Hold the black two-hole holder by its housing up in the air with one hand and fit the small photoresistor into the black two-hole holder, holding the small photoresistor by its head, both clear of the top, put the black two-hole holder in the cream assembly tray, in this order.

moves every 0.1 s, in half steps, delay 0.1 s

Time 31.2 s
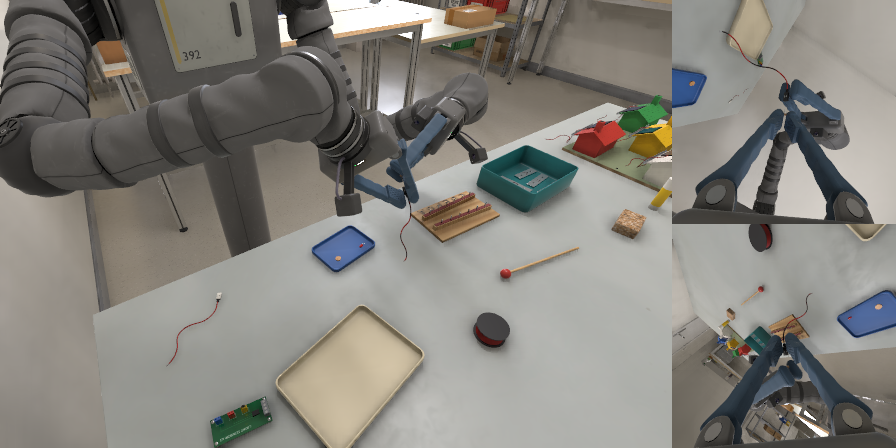C542 R532585359560574528421560511005e411556343 L527580369437517424518409464003e514611467

R499496502504516455500
R499496502505516454500
R499496504505516452500
R499498504505518452500
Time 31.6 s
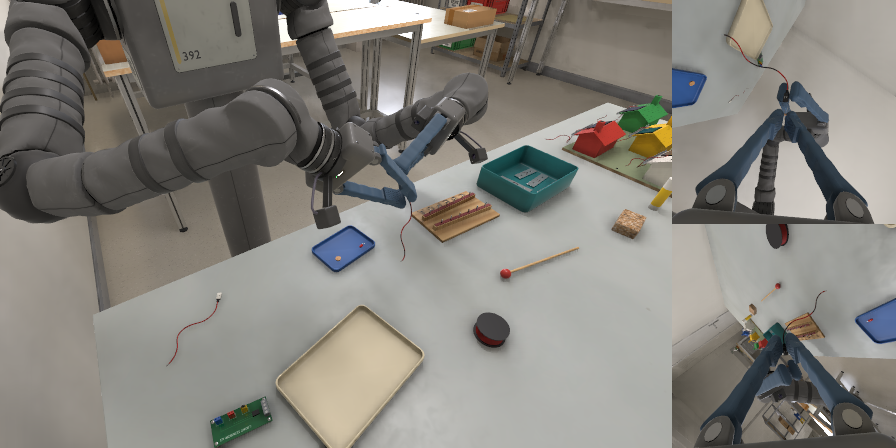C542 R532585360577558525437576518005e401570345 L527580369437517424518409464003e514611467

R499498504505518454500
R498496501504516455500
R498496499504516457500
R498498499505514462500
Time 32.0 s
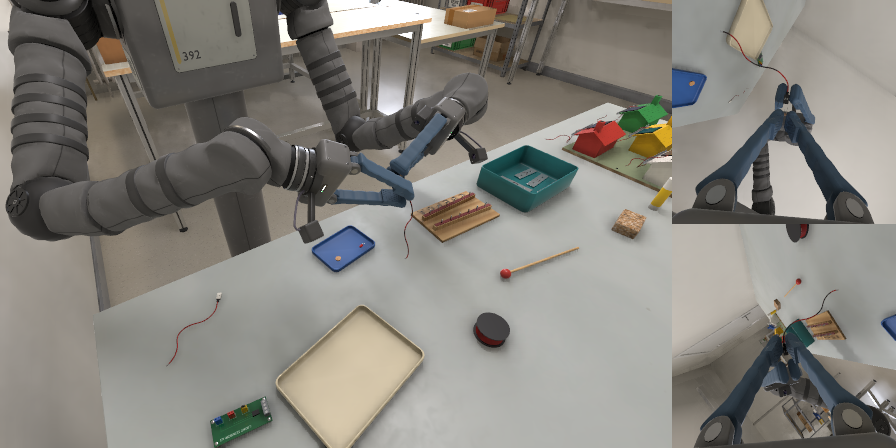C542 R531584360591537518459588525005e392584353 L527580369437517424518409464003e514611467

R499498502504512470500
R499500502503508476500
R500498500501506484500
R499500502501504490500
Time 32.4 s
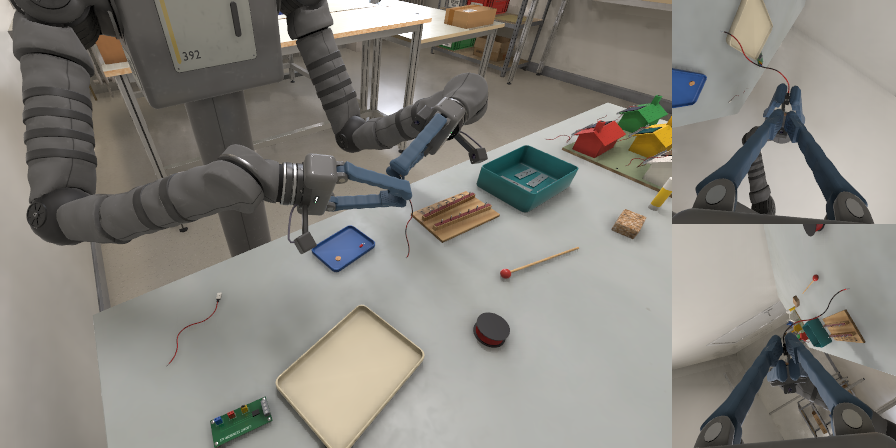C542 R531584360597520513477593529005e388594361 L527580369437517424518409464003e514611467

hold
R500500500501502496500
R500500500
hold
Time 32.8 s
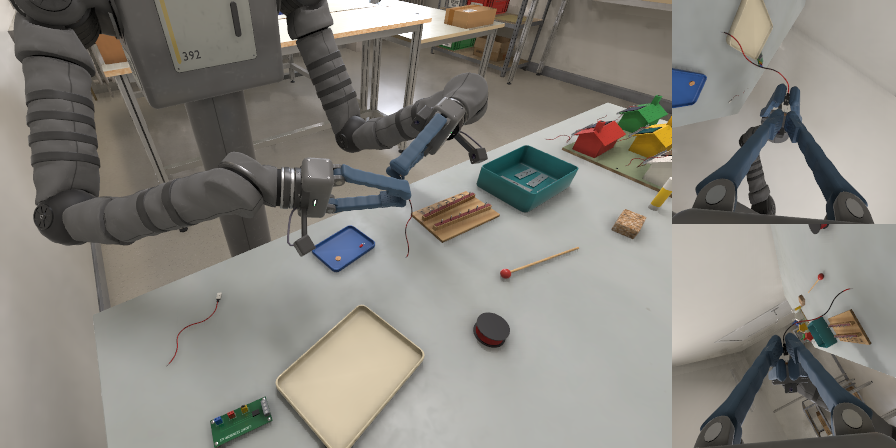C542 R531584360598515511482594530005e387597363 L527580369437517424518409464003e514611467

R500500500500500500500
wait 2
R500498500
R499496502501502498500
hold
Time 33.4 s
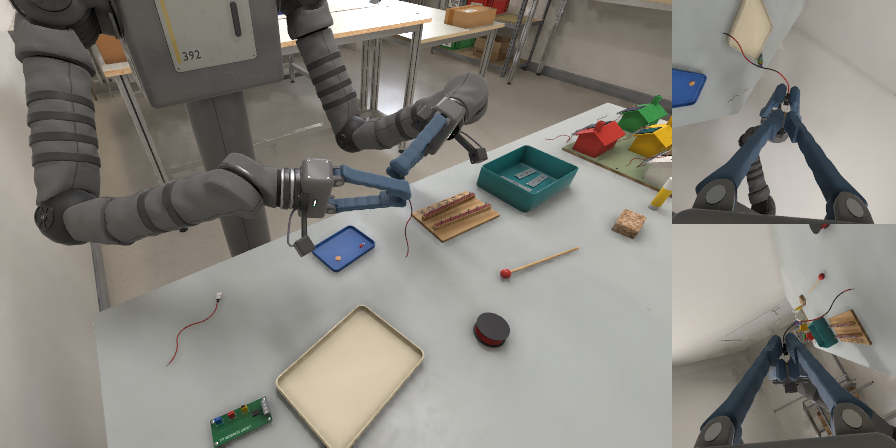C542 R531584360598515511483594530005e387597363 L527580369437517424518409464003e515611467

R499498502501502496500
R498498501
hold
hold
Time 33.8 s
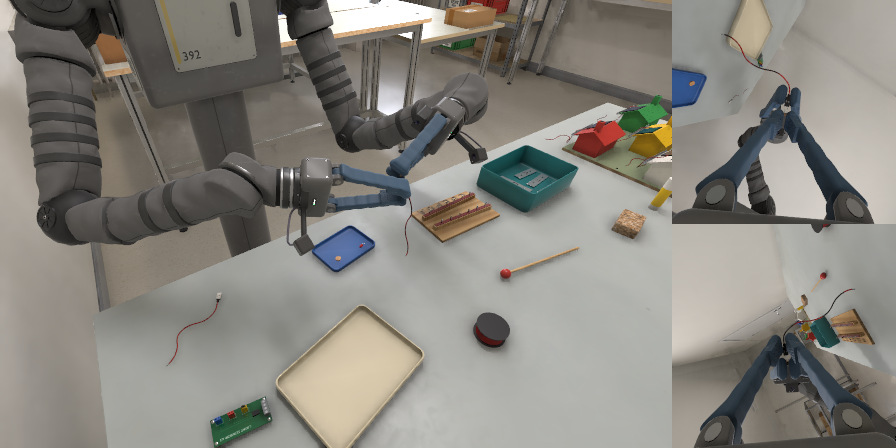C542 R531583361599513510484594531005e387598364 L527580369437517424518409464003e515611467

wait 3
R502502501 L501500498
L501502498
L501502496
L501502496
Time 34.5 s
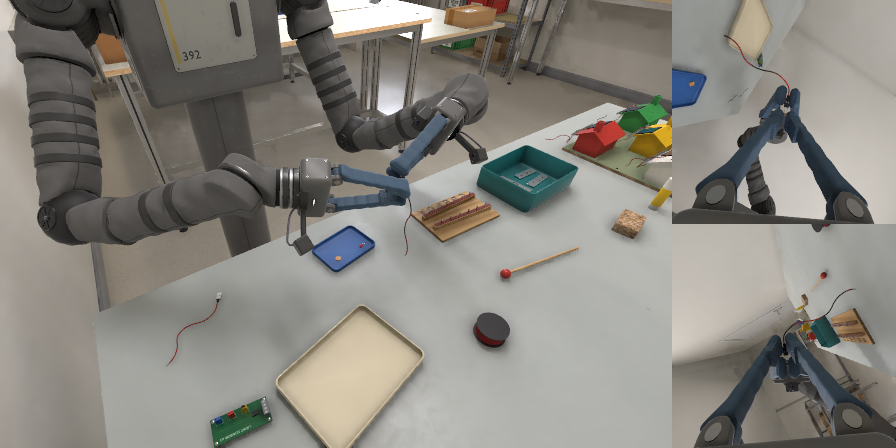C542 R531583361599513510485594531005e387598365 L527580369437517424518409464003e515611466

L501502496
L502502494
L500502494
L500502494
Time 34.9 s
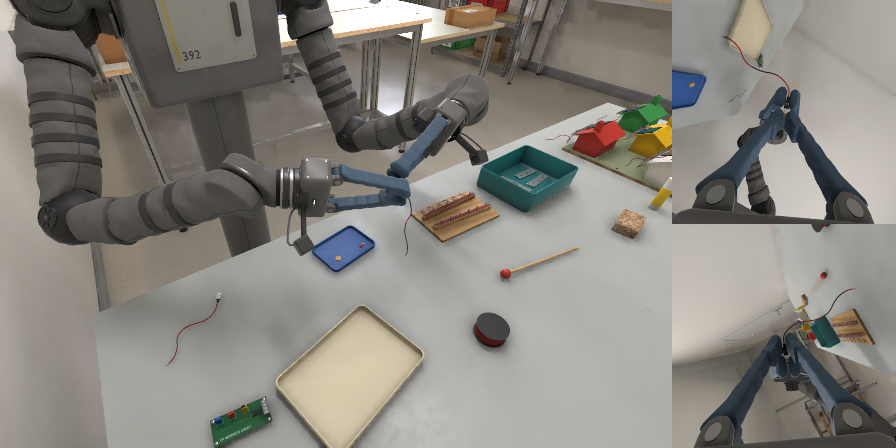C542 R531583361599513510485594531005e387598365 L527580368437517424518409464003e515611466

L500502494
hold
hold
L501500496
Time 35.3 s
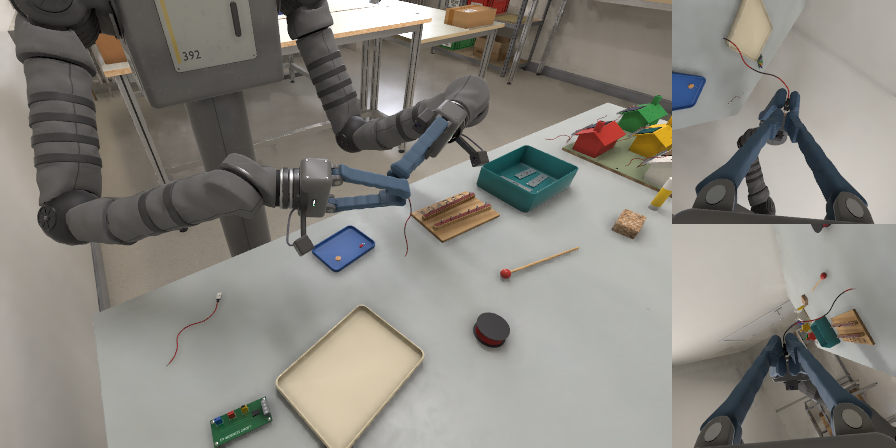C542 R531583361599513510485594531005e387598365 L527581368437517424518409464003e515611466

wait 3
L501500498500500500510
L500500500500500500508
hold
hold
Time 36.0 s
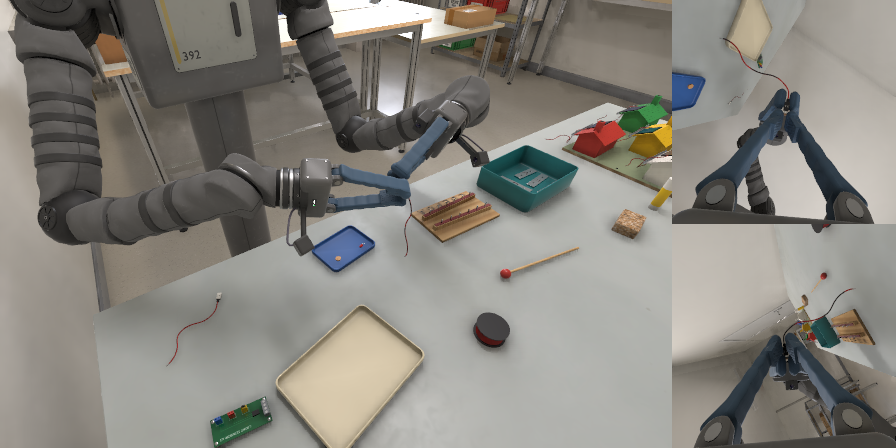C542 R531583361599513510485594531005e387598365 L527580367437517424518409464003e515611466

hold
hold
R501500498499500502500 L500500500501500498500
R501500498499496510500 L500502500503504490500
R500500500496492522500 L500502500504508478500
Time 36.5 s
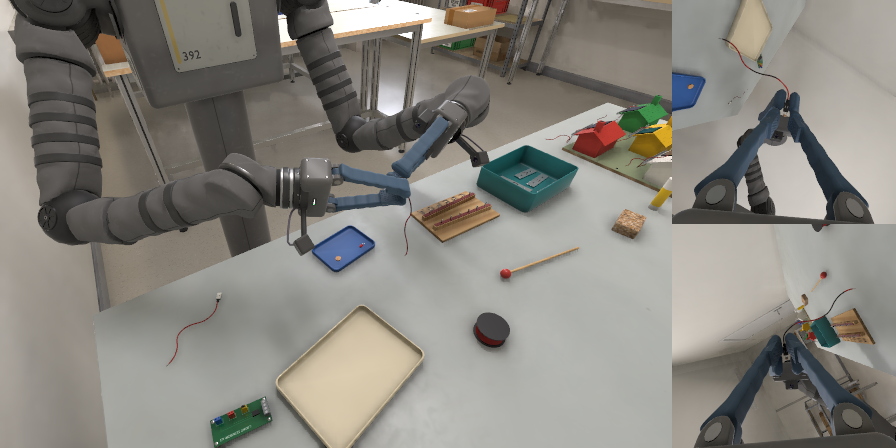C542 R531583361599513510485594531005e387598365 L527581367437517424518409464014e515611466

R500500500495488534500 L501502502505512466500e551476502
R500498500492486541500 L501504502508514459500e563470503
R498498499493484546500 L501504504509516455500
R498500499492482550500 L501504502509516453500
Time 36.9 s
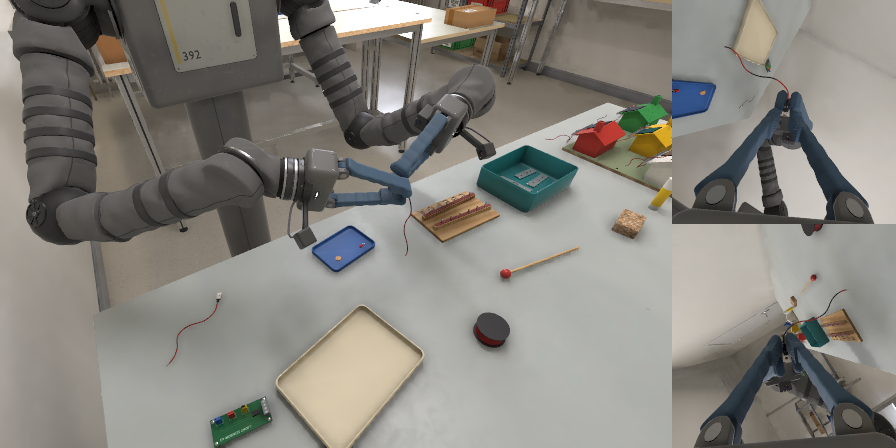C542 R531583361595527515470591527005e390591358 L527581367436529428503408461014e522608466

R498500499492482550500 L501504504509518453500
R499500498492482550500 L501504504507518452500
R500498500492482550500 L501504504507518452500
R500498500491482547500 L503502505507516454500
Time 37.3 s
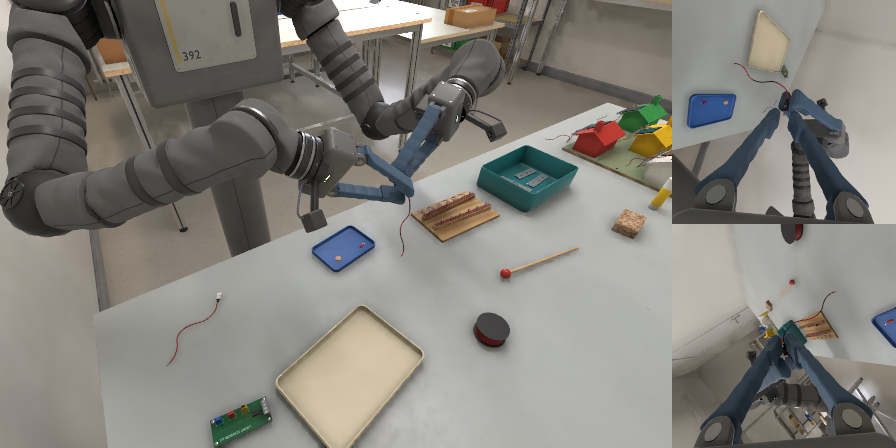C542 R531584361584551521446582520005e397576348 L527581368440548436476413457014e533601467

R499498502492484543500 L503502503508516459500e565444506
R498498499493486538500 L503502503506512464500e557448506
R498498499494490529500 L503502503506510473500
R498498499496494520500 L501502502504506480500
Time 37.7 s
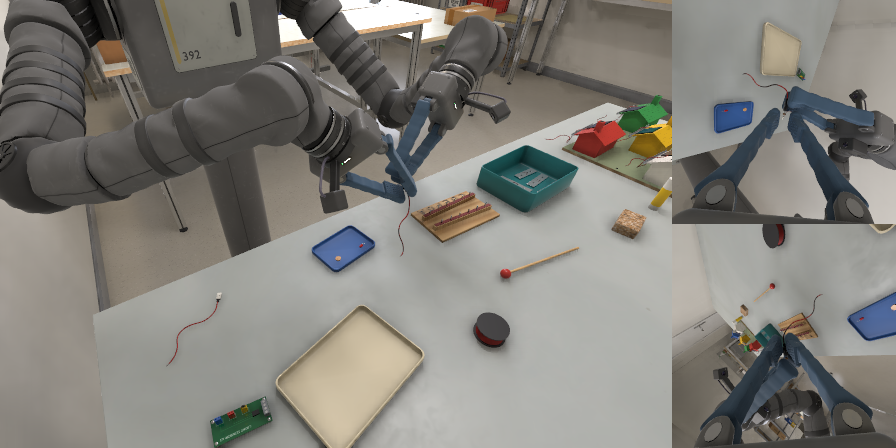C542 R531584361567570525427567511005e407561343 L527582368448564443453423457014e543593468

R500498500497496512500
hold
R500500500 L500500500501502498500
hold
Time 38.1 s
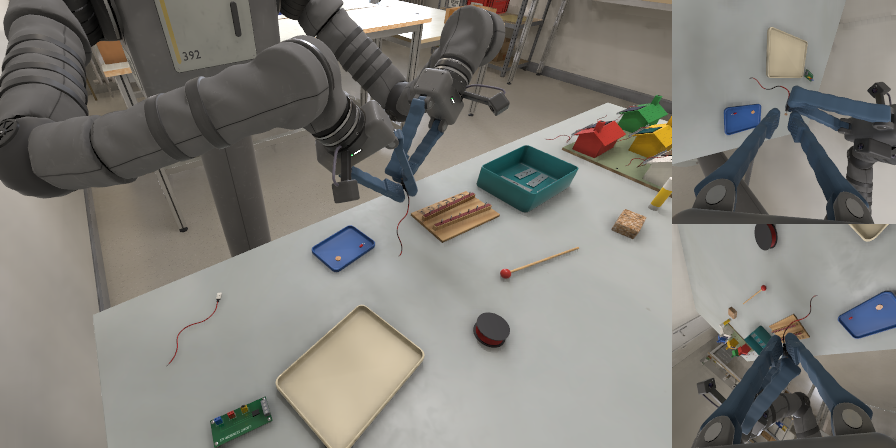C542 R531583361560576526421560507005e411555342 L528582369452569446445428457014e547590468

hold
hold
L498500499
L496500499
hold
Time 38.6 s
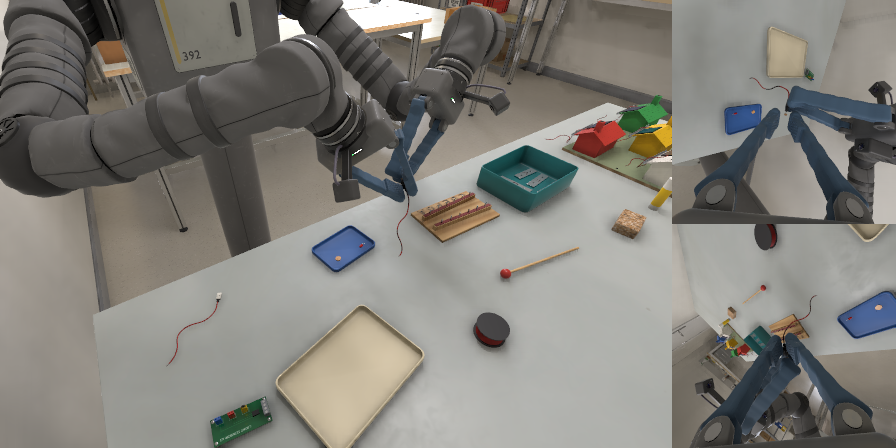C542 R531583361560576526420560507005e411555342 L528582369452569446445428457014e547589468

hold
hold
L501500498500500500486
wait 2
L500500500
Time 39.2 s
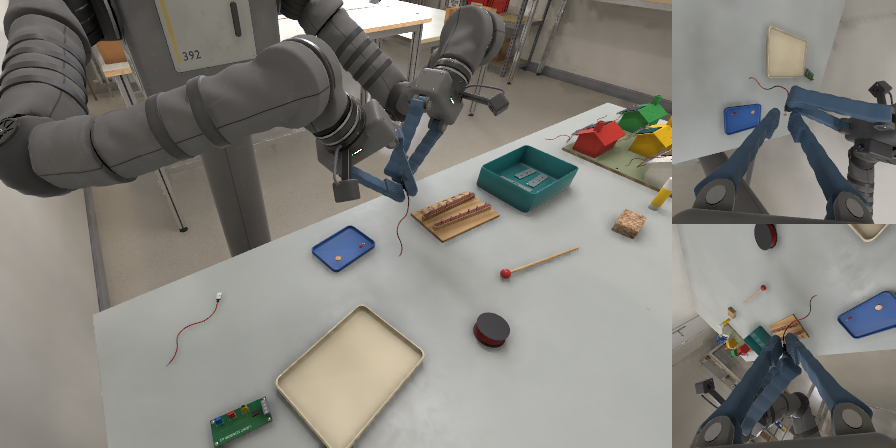C542 R531583361560576526421560507005e411555342 L527582368452569446445428457014e547589468

hold
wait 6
L501500498
L502502494
L500504492
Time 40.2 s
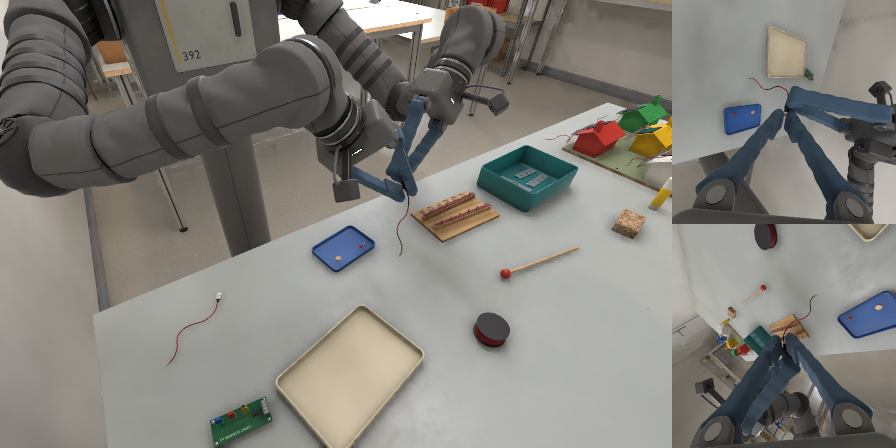C542 R531583361560576526421560507005e411555342 L527582368452569446445428457003e547589468

L501504490
L501504488
L503504488
L503504488
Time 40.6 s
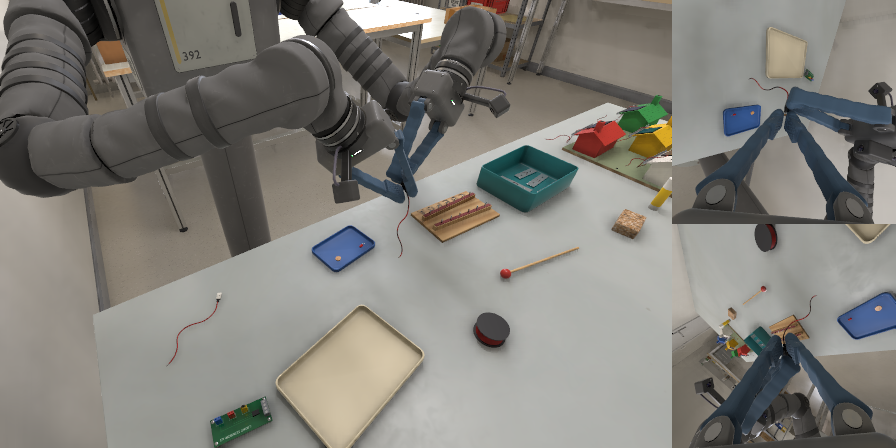C542 R531583360560576525421560507005e411555342 L527583367452569446445428457003e547589467

L503504488e504494499
Le510492503
L503504490
L502504492
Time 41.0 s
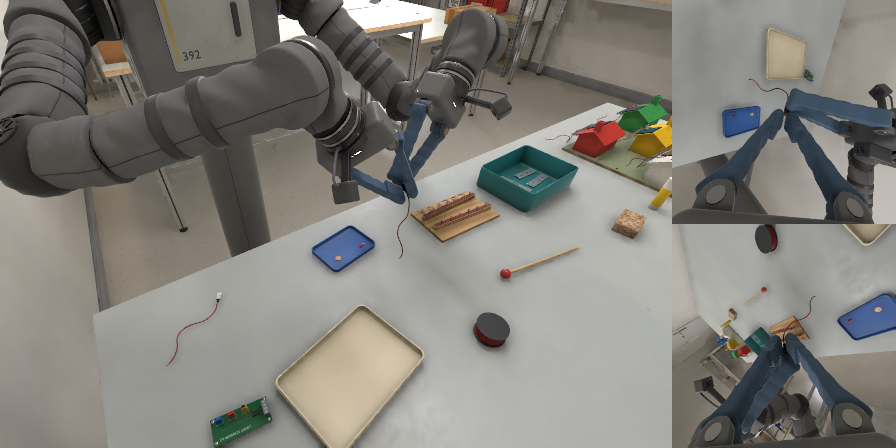C542 R531583360560576525421560507005e411555342 L528583366452569446445428457003e547588467

L502504494
R499498510502498501500 L501502498
L499500502
L499500504
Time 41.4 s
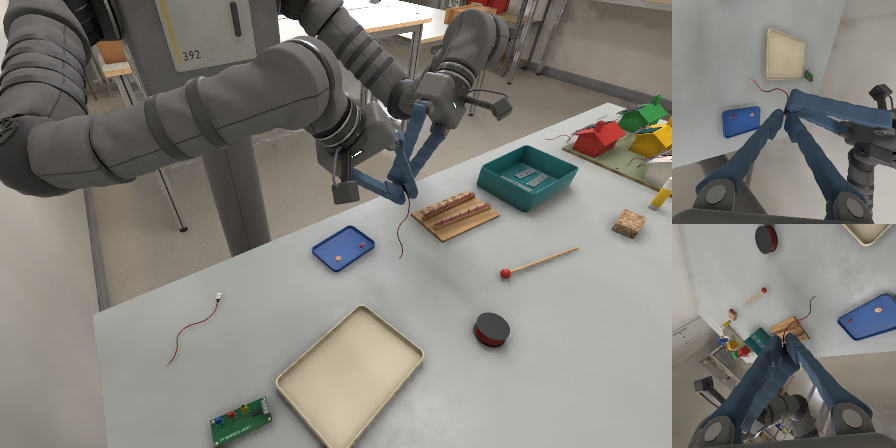C542 R531584360560576525421560507005e411555342 L528583366452569446445428457003e548588467

hold
L499500502
hold
hold
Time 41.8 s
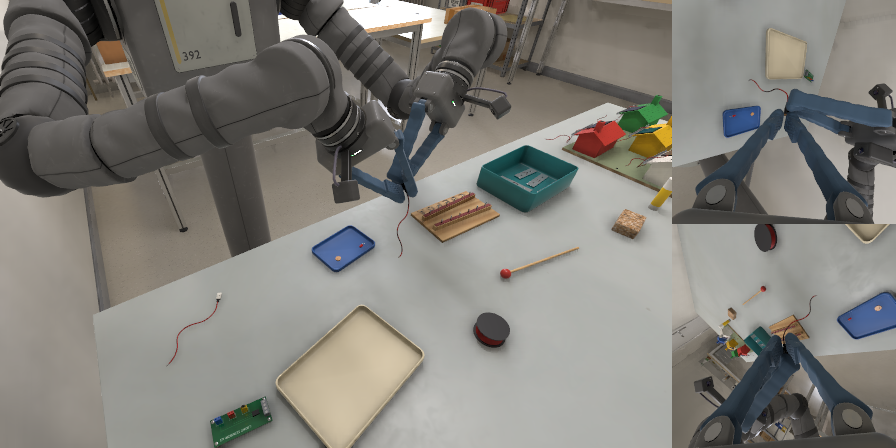C542 R531583360560576525420560507005e411555342 L527583367452569446445428457003e548588468

hold
L500500500
L499500502
hold
L499500504
hold
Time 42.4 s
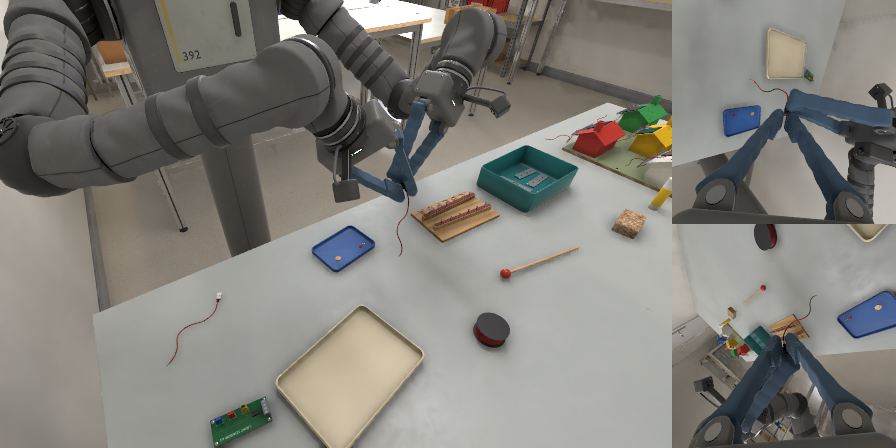C542 R531583361560576526420560507005e411555342 L527583367452569446445428457003e548588468

hold
hold
L500500500500500500510
L500500500500500500508
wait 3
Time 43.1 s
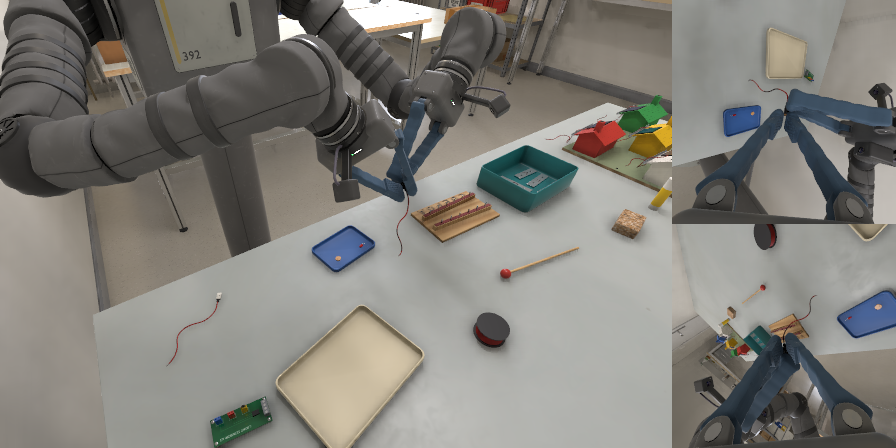C542 R531583361560576526420560507005e411555342 L527583367452569446445428457003e548588468

hold
L499498502
L498494516
R501502498 L499488533500500500510
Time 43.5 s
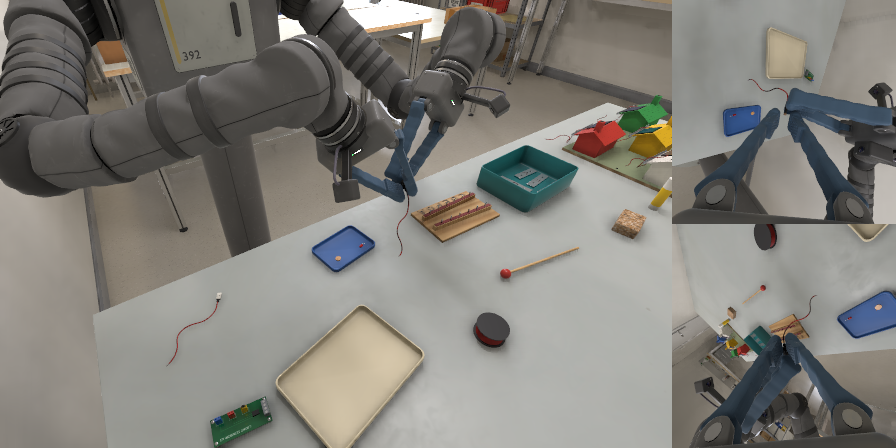C542 R531583361560576526420560507005e411555342 L527582367452569446445428457014e548588468

R502506484 L513486549
R503510468498498501500 L531486561500500500524
R498512456495490503500 L550490564
R490510454488480505500 L564492566500500500517
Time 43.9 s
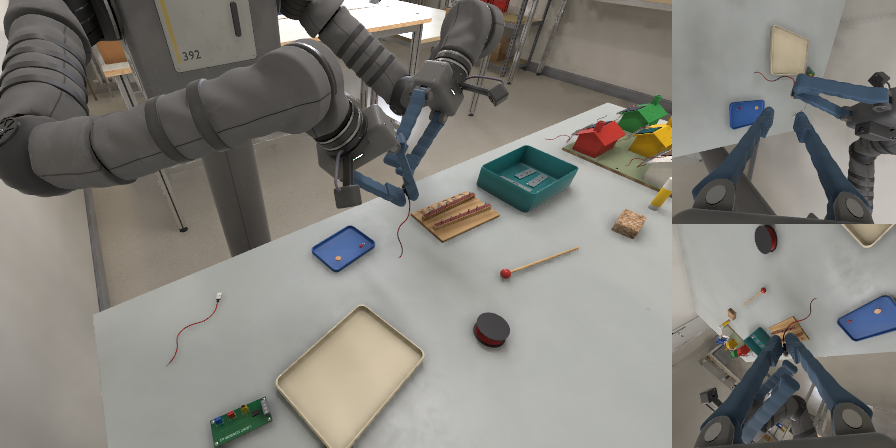C542 R531584358559576526420560506005e412555343 L530581375453569446445428457038e550588473

R483508451481470507500 L569494563
R477506450479464509500 L567496558500500500507e520484554
R474506447476460510500 L559496548
R472504446474458511500 L549498541502500501504
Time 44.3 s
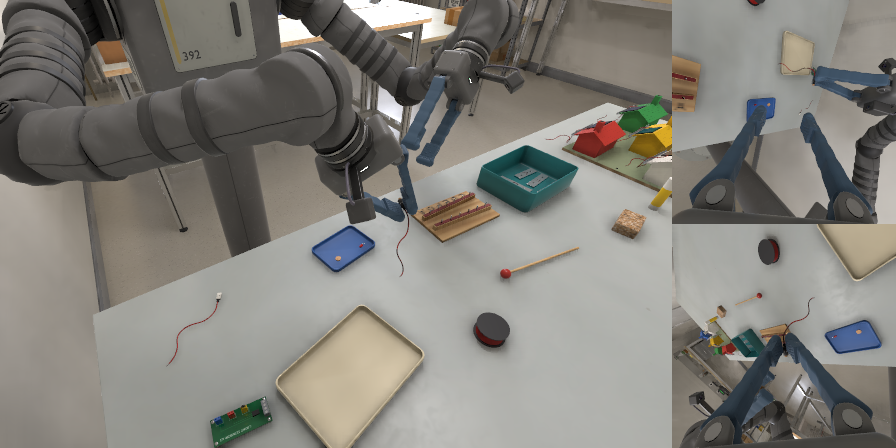C542 R529586350552581527419557488005e413550342 L540580385453569445445428457056e554585484

R472504446474456511500 L537498531
R472502446474456511500 L528498525
R470504444474456511500 L518498516
R470504444474456511500
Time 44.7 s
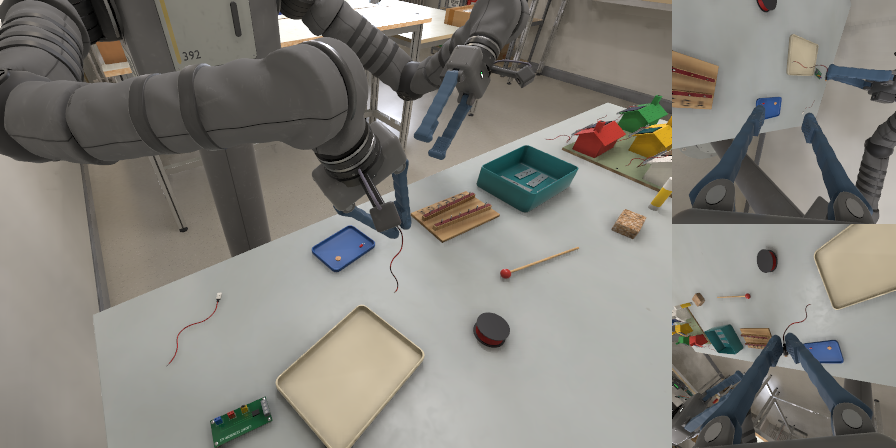C542 R524587342541587527421549462005e416542341 L546579390452569446445428457060e555583489

R470504446474456511500
R470504444474456511500
R470504444474456511500
R470504444474456511500
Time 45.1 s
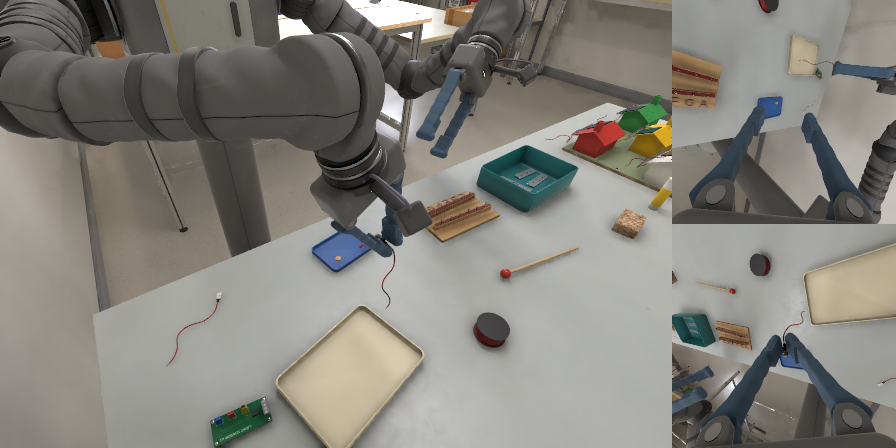C542 R520587333530593523431538438005e420535342 L547579390452569446445429457060e556583490

R470506444474458511500
R470510444474458511500
R468528443474460509500
R464548442476462510500
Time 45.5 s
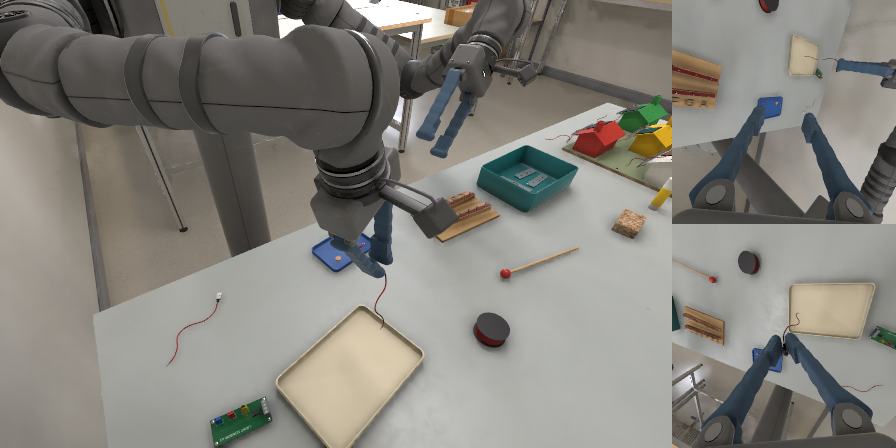C542 R515588325520597516446524419005e424529344 L547579390452569446445429457060e556583490

R460578445479466509500
R455600446481468507500
R455610448483472508500
R456610448484474506500
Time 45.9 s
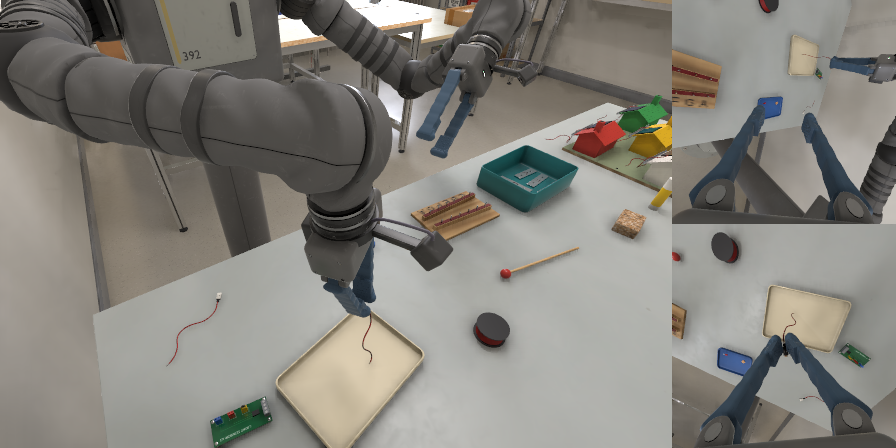C542 R509600316514599508462513408005e424531344 L547579390452569446445429457060e556583490

R461602456486478506500
R465592461486480504500
R470578467489484503500
R475566472491486504500
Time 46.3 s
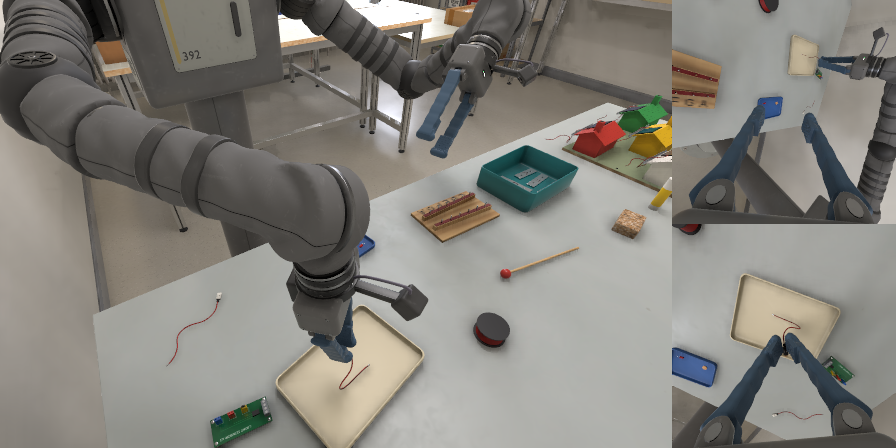C542 R503616309510599502473505404005e423539344 L547579390452569446445429457060e556583490

R481550478493490502500
R488538484495492503500
R493524490
hold
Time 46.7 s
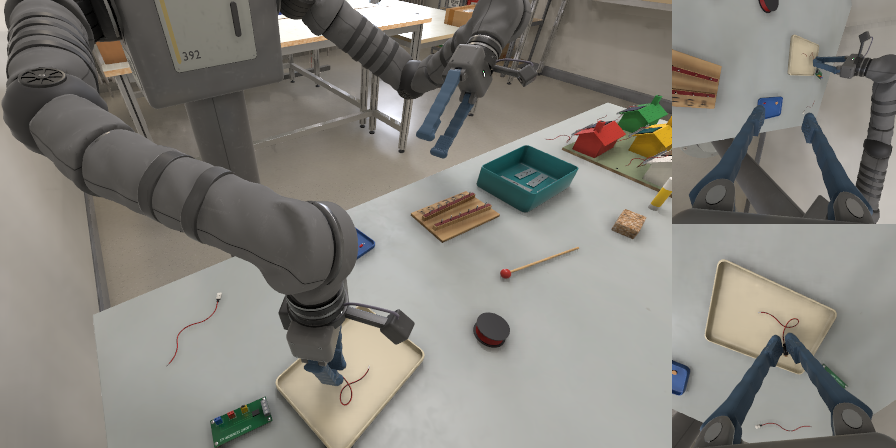C542 R500624305508600499479501402005e422543344 L547579390452569446445429457060e556583490

R499506498498498499500
hold
hold
hold
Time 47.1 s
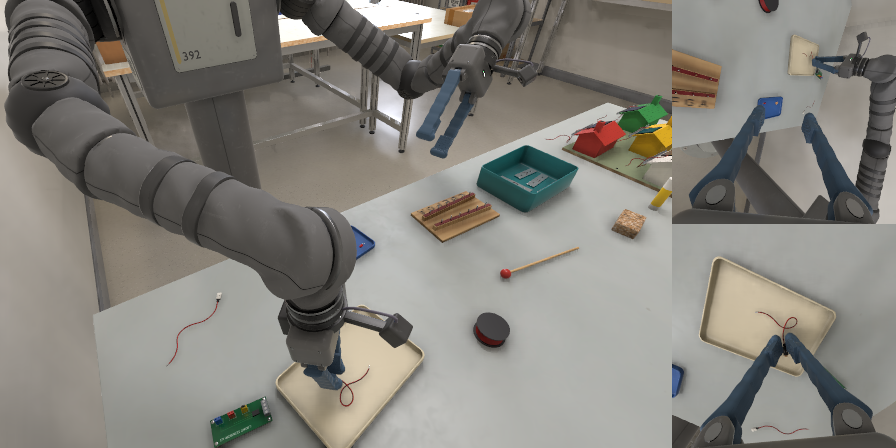C542 R500625305508600498480500402005e422544345 L547579390452569446445429457060e556583490

R500510500
R500520500
R500530500
R500530500
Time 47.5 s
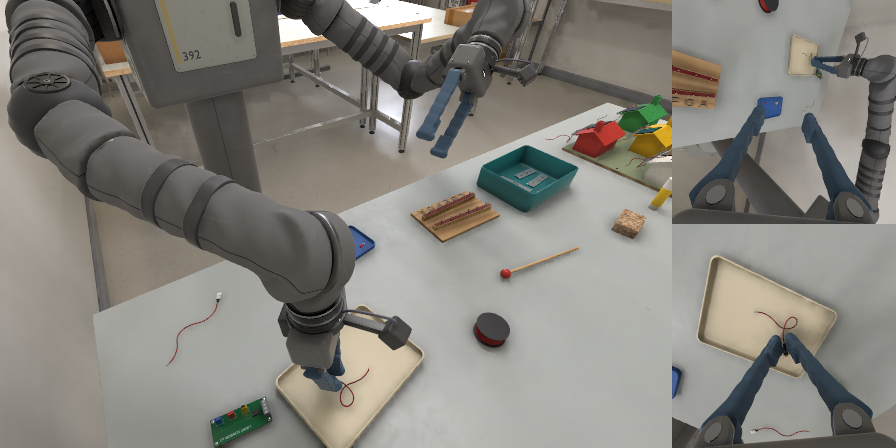C542 R500627305508600498480500402005e423545345 L547579390452569446445429457060e556583490

R500526500
R500520500
hold
R500506500500500500512
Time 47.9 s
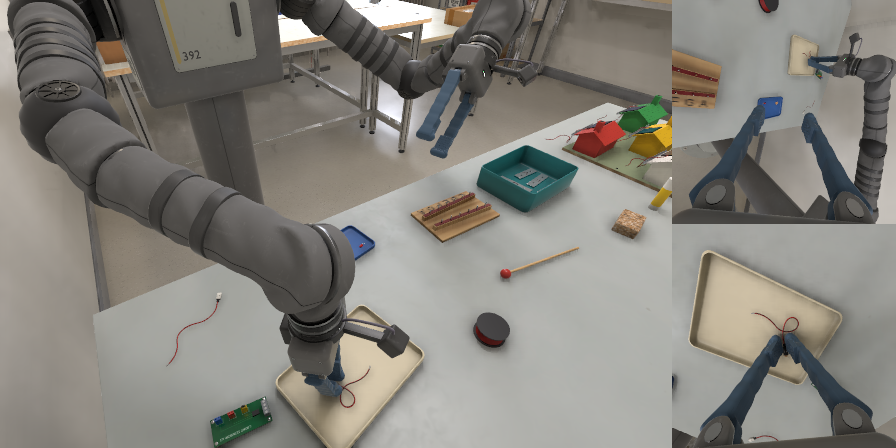C542 R500631305509600498480500402005e424547346 L547579390452569446445429457060e556583490

hold
hold
hold
hold
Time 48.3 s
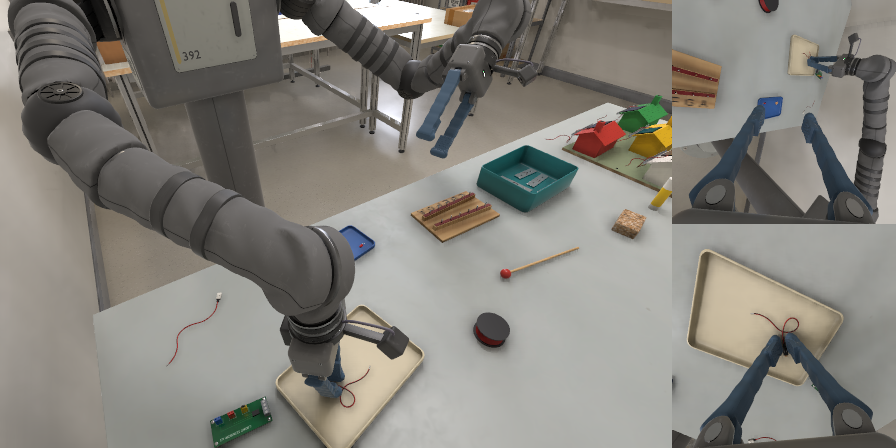C542 R500631305509600498480500402014e424547346 L547579390452569446445429457060e556583490

hold
hold
hold
R500498500
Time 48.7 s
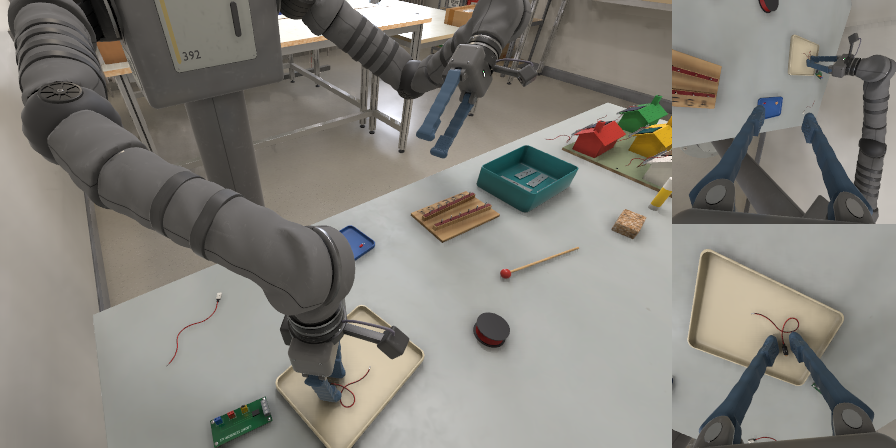C542 R500631305508600498480500402018e424547346 L547579390452569446445429457060e556583490

R500484500
R500464500500500500504
R495442503499502496500
R490430506496504491515
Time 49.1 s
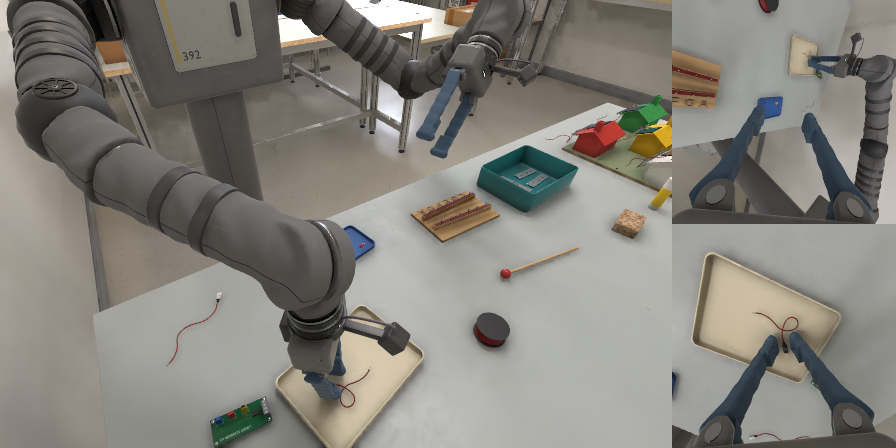C542 R500628305509600498480500402018e423546346 L547579390452569446445429457060e556583490

R478424510493508479500e389474452
R470424518492512471524
R462426523490514462500
R460428524489516459508
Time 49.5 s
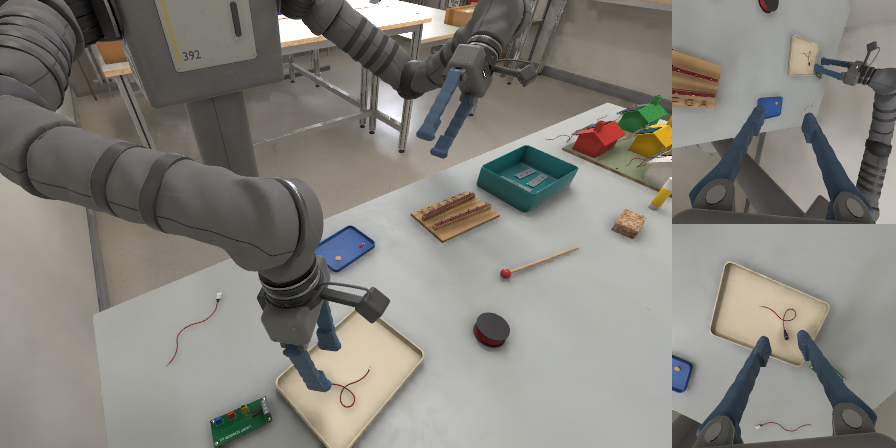C542 R497617306519598494475498403043e410542339 L547579390452569446445428457060e556583490

R462436525491514460500
R466442524491512464506
R469450520492510469500
R474456518493510473503
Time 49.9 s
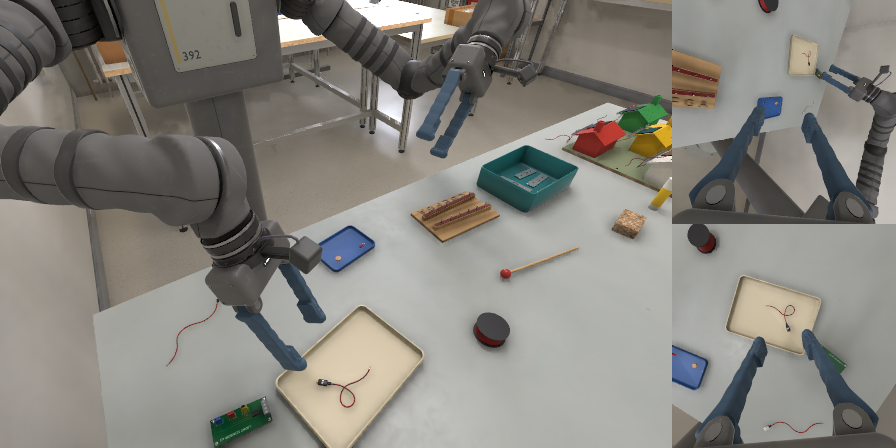C542 R491607310538591486467499405056e386542334 L547579390452569446445428457060e556583490

R479466515494508477500
R484474512497506482500
R490482507
hold
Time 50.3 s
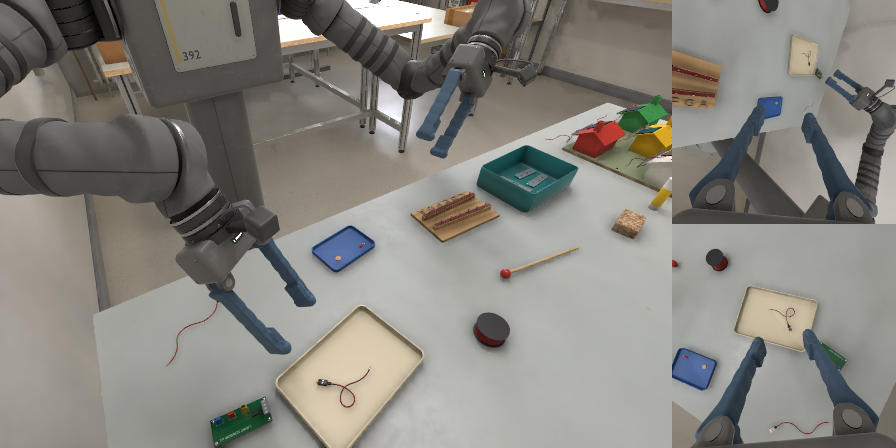C542 R488601312548586481463500407059e374544334 L547579390452569446445428457060e556583490

hold
hold
hold
hold
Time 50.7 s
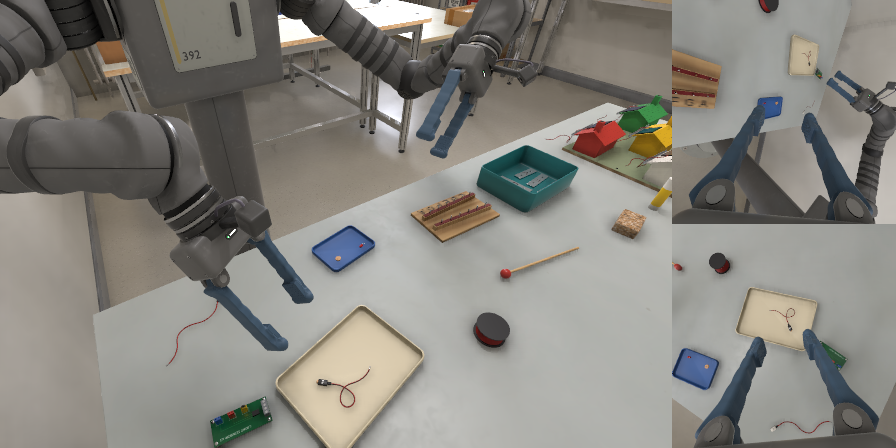C542 R487601313549585481463500407059e372544335 L547579390452569446445429457060e556583490

hold
hold
hold
hold
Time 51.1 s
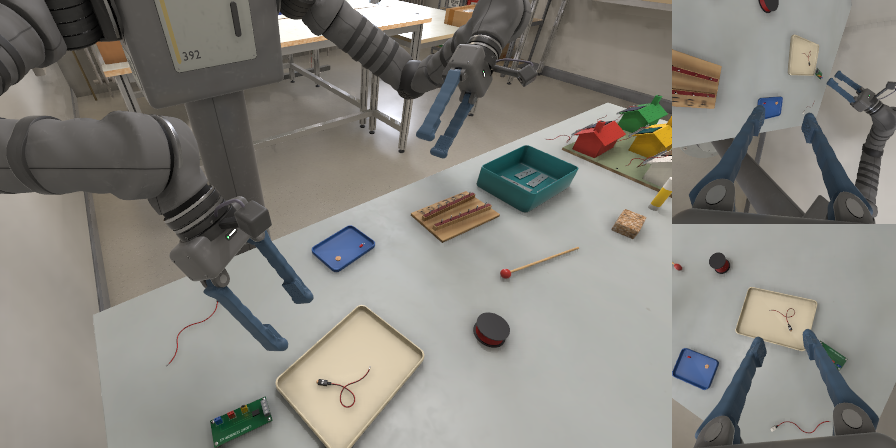C542 R487601313549585481463501407059e372544335 L547579390452569446445429457060e556583490

hold
hold
hold
hold
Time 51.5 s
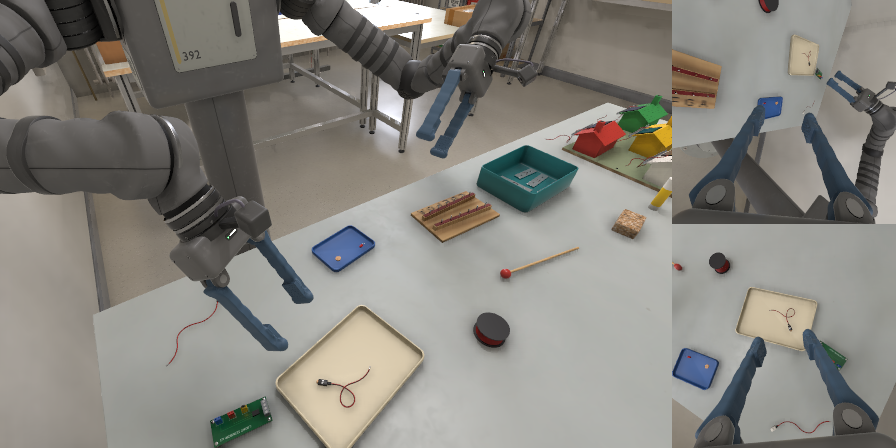C542 R487601312549585481463501407059e372544335 L547579390452569446445429457060e556583490

done
